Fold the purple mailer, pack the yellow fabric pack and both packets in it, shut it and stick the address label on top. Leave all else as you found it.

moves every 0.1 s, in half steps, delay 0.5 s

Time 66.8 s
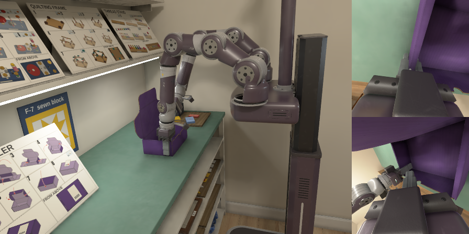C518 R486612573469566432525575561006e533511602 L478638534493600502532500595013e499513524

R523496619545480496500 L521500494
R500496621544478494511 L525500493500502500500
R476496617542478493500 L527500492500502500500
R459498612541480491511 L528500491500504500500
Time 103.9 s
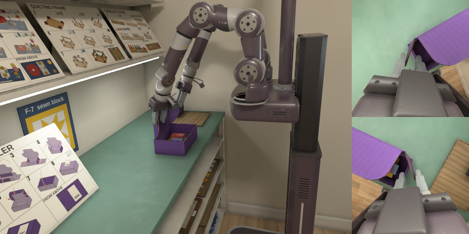C518 R494597597461592492474498597030e553486590 L472598534477592533584502554030e524490501

R526448505484514495500 L514446479509486486500
R519454508467528490515 L508452481519472473514
R502460506457536487500 L498458494525464463500
R487464503455536487513 L488464507524464459513
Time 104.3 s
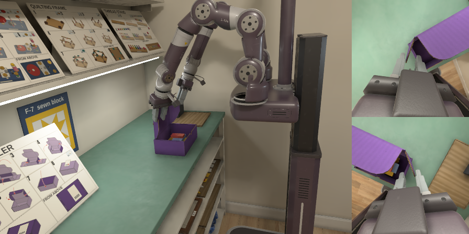C518 R497590598461592492474498597030e558479589 L473591532477592533584502554030e529483498

R474470499455536484500 L481472517523466457500
R465478497457534483513 L477478525521466459512
R462488494458534482500 L476488531518466458500
R463500491460532480511 L480500533517468459512
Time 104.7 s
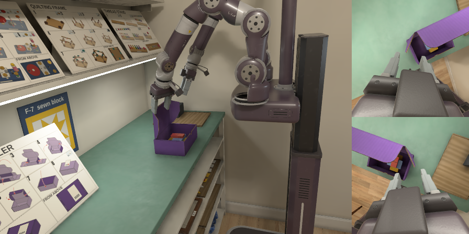C518 R501579599462591483488514598056e563473592 L475580528484591539576487564056e531478494

R472522486463530481500 L490520530515470461500
R482540483467526483500 L498540524515474463500
R492548486479516489500 L502548516509484476500
R494542492489508496500 L500544510504492489500
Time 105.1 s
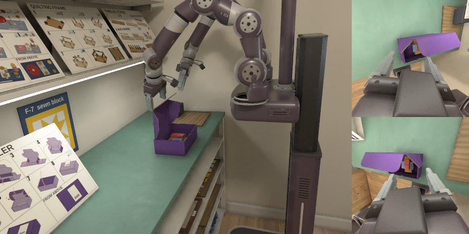C518 R495574599465587464515543589082e557476597 L471575532499587550549457576081e521480495

R498526494 L502526506
hold
hold
R503498500
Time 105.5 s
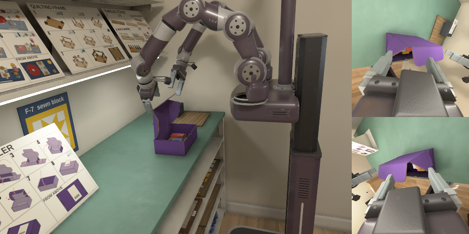C518 R490578596468581450537559572093e550482602 L468579538510580558521441578093e513486496

R500500497 L503500500
R495510484500496500500 L508510517500496500500
R488520469500492500500 L517518532500494500500
R488520461 L519514538
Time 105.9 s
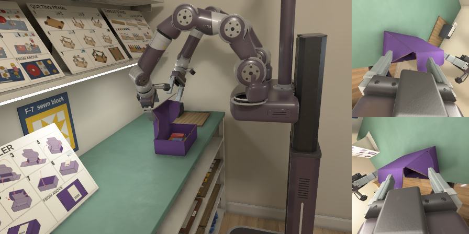C518 R488585595468579447541562567093e547487604 L468586540512579560515438577093e509490496

R488514461 L515508536501498502500
R488508464 L513506533
R490506470 L513504530
R493504475 L511502524
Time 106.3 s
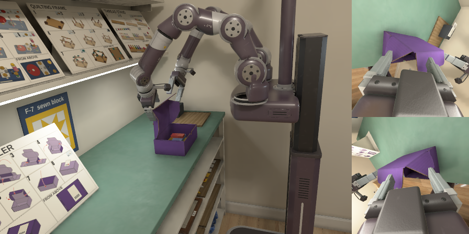C518 R488586593469579447540561568093e545488603 L469587542511579560514439578093e509491498

R497506482 L509504518
R501510489 L507510510
R505516494 L508516501
R511518494 L513518497
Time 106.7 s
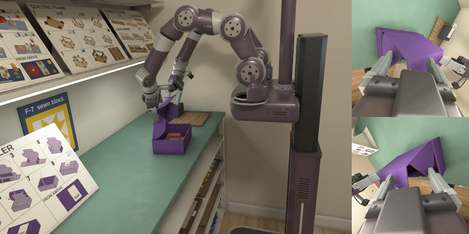C518 R485589586470579447539561569093e542489599 L472589549510579561513439578094e511491502

R518518494 L519518495
R528514491 L528514491
R539510485 L537510486
R544510482 L545508486
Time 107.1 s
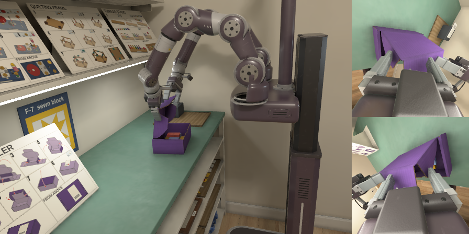C518 R484590583470579447539561569094e541490598 L473590552510579560513439578094e511492503

R545512483 L545510486
R543518484 L542516486
R541520484 L540518487
R539522485 L537520486
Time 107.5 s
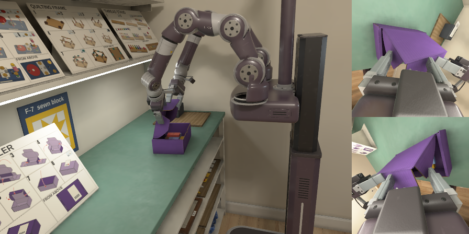C518 R487594582470579446538562569094e541491598 L477594551510579561513439578094e511493503

R539524488 L536522485
R539526488 L535524483
R537526489e495514504 L533526484
R534528492e490514507 L531528484
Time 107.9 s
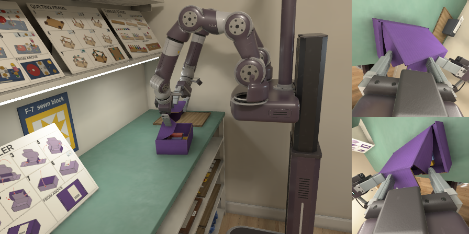C518 R497597578469579446538562569094e544490598 L486597547509579561514438578094e515492502

R532530493 L529532485
R530534493 L526536488
R525532493 L524534489
R516520495 L516522491
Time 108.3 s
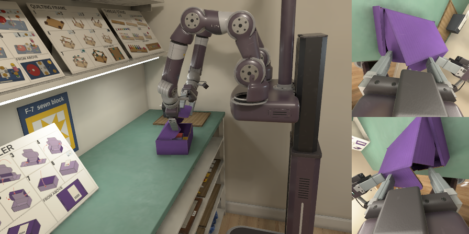C518 R505602576470579446539562569094e545492598 L494602544510579561513438578094e516494501

L506508495
hold
hold
R504494509 L497496487
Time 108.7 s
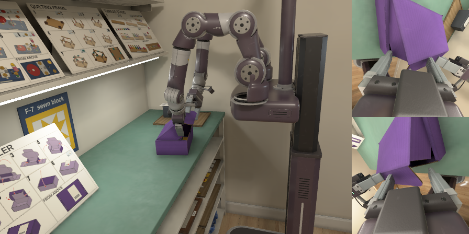C518 R511609575470579446539561569093e543497600 L499609542510578561513438577094e516499500

R506486521 L493486478
R506454528 L487454473
R499424528500500500489 L485430477
R479420526498498501500 L493444485
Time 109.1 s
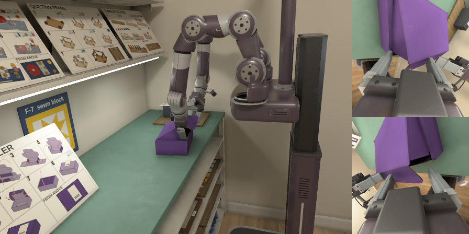C518 R512611574470579447539561569093e543497600 L501611541510579561513438577094e516500500

R454436522497494502478 L499472496500504503496
R433466524496492501500 L500470500496524518500
R419494529496492501487 L498452504492544536494
R417516533496494501500 L503442513492556546500
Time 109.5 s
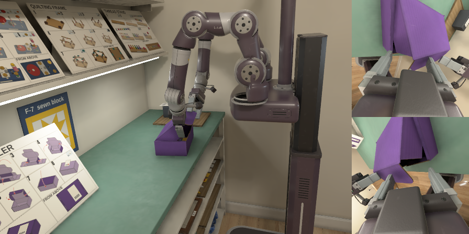C518 R512602580470579447539561569091e548490602 L498603537510579561513438578093e518493496

R420526534496494501487 L509444528491562547495
R422534530495494504500 L511460544490564546500e540470522
R422540527496494505488 L509478558488564544495
R424546523497496510500 L509494564489564541500
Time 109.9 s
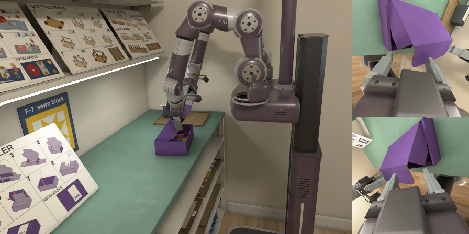C518 R500594585472577443535563569056e546489603 L497595536508581557533443576084e524487496

R429552516498496514488 L509498564489564539495
R443560501499496516500 L512502561490564536500
R459566486497496512490 L513502560488564534495
R478566471496496505500 L511504557487562533500
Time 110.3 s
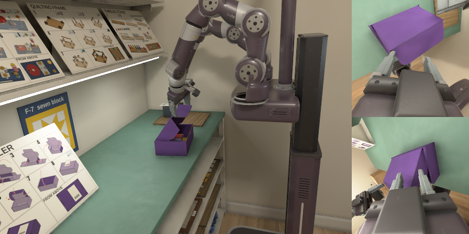C518 R485599591474575440531566568032e538499607 L499587543505587549574464557074e532481498

R491564462497496500492 L509504554487558530496
R500560457497496500500 L509504551489554526500
R505554461497496502500 L508504544490548520500
R505532476 L507502525494528512500
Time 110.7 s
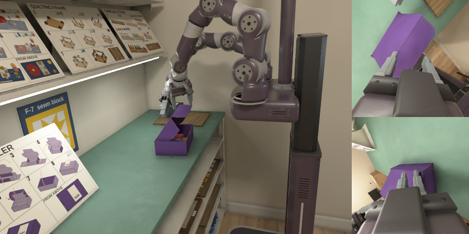C518 R471611593471572437523569569009e530515610 L500588556501592540598492517064e535481506

R506522485 L503500508499510506500
hold
hold
hold
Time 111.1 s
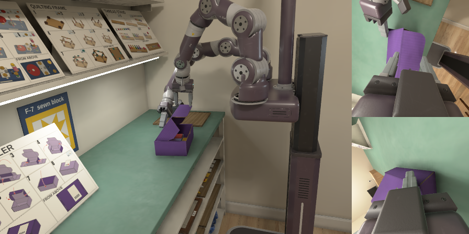C518 R469624586473570434520571567000e525530607 L502589569497595531595513471060e535482517

hold
R506520485 L499498496
L498498494
hold
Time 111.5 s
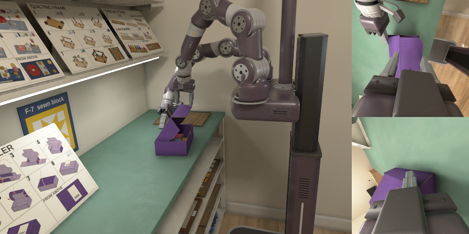C518 R469624586473570434519571568000e525531607 L502589570496595531593515467060e535482518

hold
hold
R504508489500500510500 L496496498499496498500
R502496493499500518500 L494496499499492498500
R494496495500496520500 L494498499500490500500
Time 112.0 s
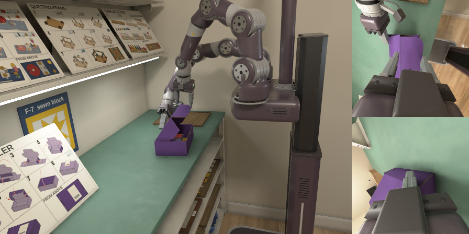C518 R469624586473570434519571568000e525531607 L502589570496595531593515467060e535482517

R485500494502490516500 L499500498500492500500
R485506487503488513500 L497500500500492500500
R489512479501488512500 L494502499500490500500
R492516473500488513500 L494502499500490500500
R498512474501490512500 L496500498500492500500
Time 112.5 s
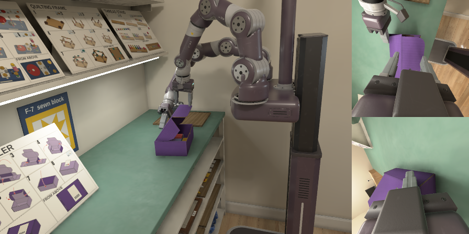C518 R469624585468568434514572568000e526529607 L501589570496595530595514471060e535482518

R502506483500494507500 L499498498500494500500
hold
hold
hold
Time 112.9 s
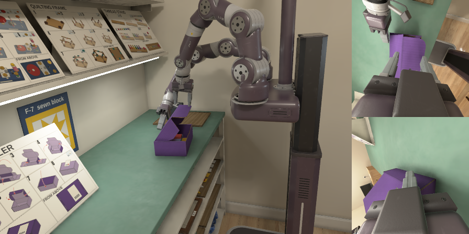C518 R466625583468567433503572570000e525533606 L500589570494595530596514476060e535482518

L502500499
hold
L504500499
hold
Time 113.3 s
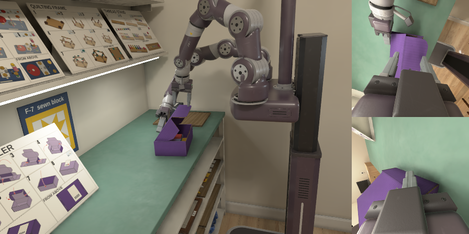C518 R466627580468565431495571570000e524535605 L499589570493595529597514480060e534482518

hold
hold
R507504500507500482500 L500508507
R514506499513500465500 L500518513501498502500
R517506499515500461500 L503526508
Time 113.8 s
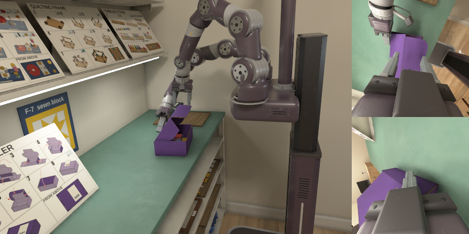C518 R465627580468565431496572570000e524535605 L500589570493595529597514480060e535482519

R514506499514500466500 L508528501
R510504500509500478500 L507528500
L506526498
L502526499
L497530500
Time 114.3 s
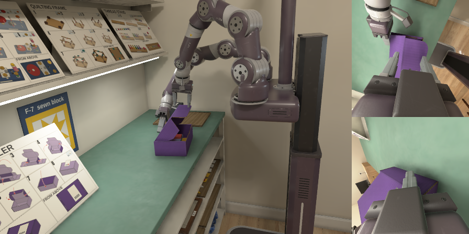C518 R467628580478573435507568573000e523534602 L499592572492595530597514481060e533485521

L493532500
L488532501
L488530501
L488530501
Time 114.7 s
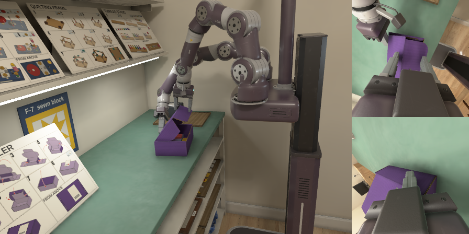C518 R468629580488578439515563577000e522534601 L500598572492595530597514481060e532488523

L491528502502500503500
R503498498 L496526501
L502524499502500506500
L503522498
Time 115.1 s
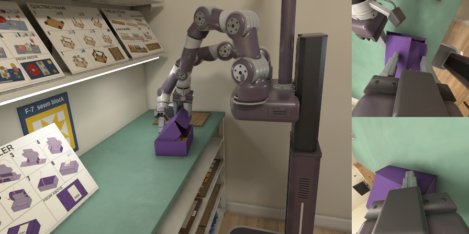C518 R468629580488578439515563577000e522534601 L499605572492595530597514481060e529494525

L506520498500500503500
L509522498e497516510
L510522497e499516508
L513520497500500497500e496516505
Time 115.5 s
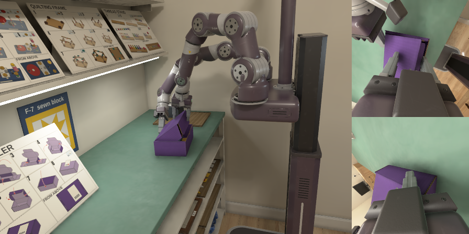C518 R468628580488578439515563577000e522534601 L497610573491595530597515481060e529498526

L518518497499500488500e490514507
L524516495495500476500e479510511
Re502500499 L525518493495500474500e474512512
L522522493496500478500
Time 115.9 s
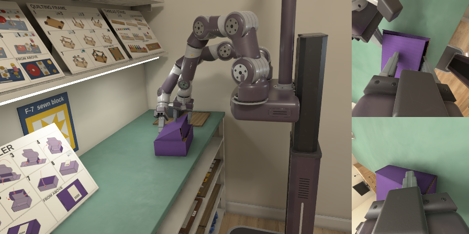C518 R468628580488578439515563577000e522534601 L498614572488595530597518481061e529500526

L521524494498500484500
L516520495498500491500
L512514496
L508510497
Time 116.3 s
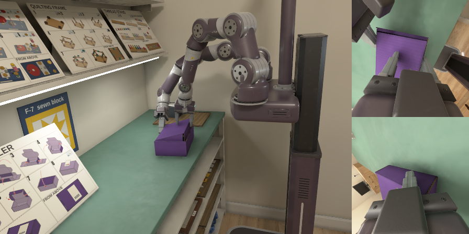C518 R469629580488578439515563576000e522534601 L502617572497596529598509481062e527502528

hold
hold
hold
R494492502500500510500 L506490498
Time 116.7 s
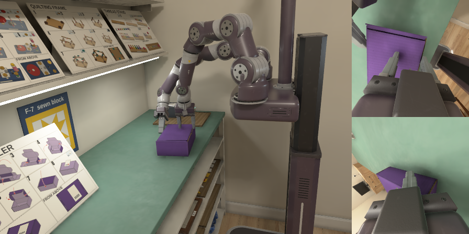C518 R468629580488578438515563576000e522534601 L504621571504596527598501481060e525505529

R488482504501500517500 L508468497
R495456519502500519500 L503442498
R504432532502500516500 L501430494500500500496
R510420540504498515500 L499428478494492499500
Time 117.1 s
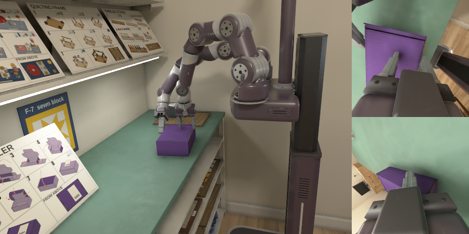C518 R469629580488578439515563576000e522534601 L504621571504596527598501481060e525506529

R513418540504500512500 L494434459489482496495
R524414532513500500500 L487450434486476495500
R537412522523502490500 L483466415486476495495
R561422521529502485500 L481474403488474497500
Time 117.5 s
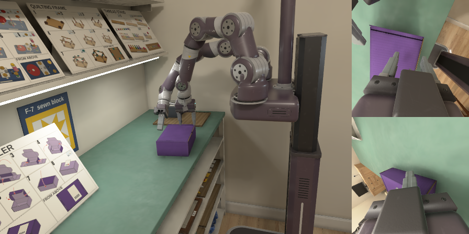C518 R467623583479577439508563577000e523530602 L505614571505596527598500481060e527500528

R583438527531502484500 L482478401486474498496
R596450533529502483500 L483482402484474499500
R598458536529502483500 L483482405484476499496
R599460537529504483500 L482482408487476500500
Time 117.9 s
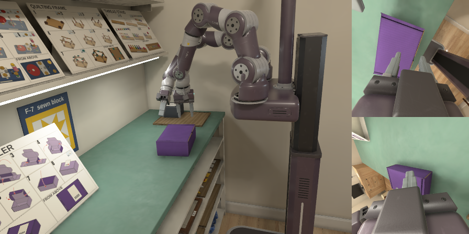C518 R472603592476581447507556583000e531507604 L503601559504598521600497496046e528487520

R599460537531504484500 L482484408487476500496
R601460536531504484500 L483484412486476501500
R601462536532502483500 L486486415486478501496
R601462536532502483500 L485486421488480501500
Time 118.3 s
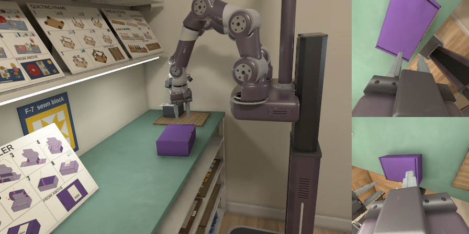C518 R490592598484592465514537592000e543488599 L499597539502599513599496514038e528481511

R592464535529504485500 L488488431490482503500
R560476522520504490500 L494492456491488502500
R524490509
hold
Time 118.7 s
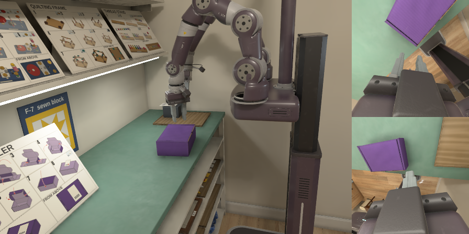C518 R508585605491598483519518597000e553478596 L495594524501600506596497529030e528478505

hold
hold
hold
R504498499
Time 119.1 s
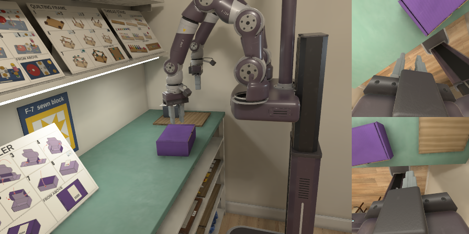C518 R523580610499600500522500598000e565470591 L493592512500600501592500539030e529476500

R504498499 L502498499
hold
hold
hold
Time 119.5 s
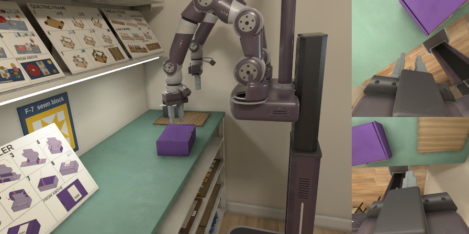C518 R523580611499600500522500598000e565470591 L493593513500600500592500539030e529476500

B499500497
B498499490
B495497478
B492496466
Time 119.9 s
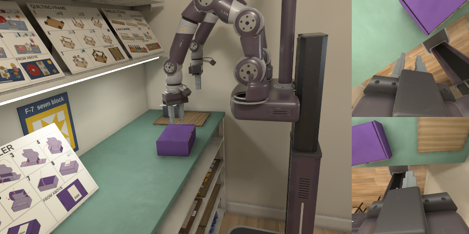C518 R523580611499600500522500598000e565470591 L493592512500600500592500539030e529476500

B489495455
B487494446
B484494437
B483493430
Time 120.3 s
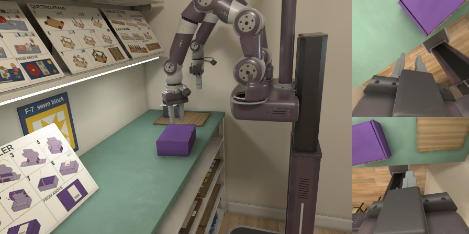C518 R525580612500600500524500597000e566470591 L493593514500600500593500537030e529476500

B482493424
B481492420
B480492418
B480492419
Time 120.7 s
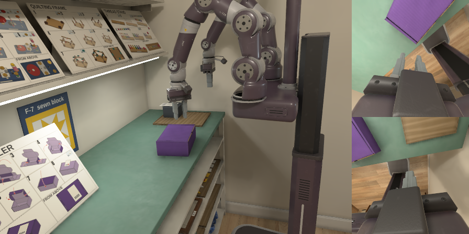C518 R547580622500600500539500592000e584470595 L499592531500600500598500521030e532476512

B480492421
B481492424
B483493429
B485494436
